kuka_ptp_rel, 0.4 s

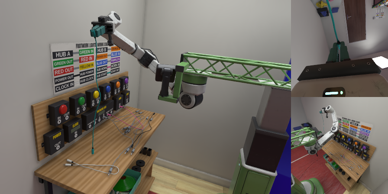R joints 18 116 -68 70 -24 58 138, 725 377 721, -20 95 -26, -98 -20 0, 11. Torso joints 420. Base. Camera 210 1095 753, 32 -89 -33, -92 -37 9

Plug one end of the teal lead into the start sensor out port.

GRIP(0.0)
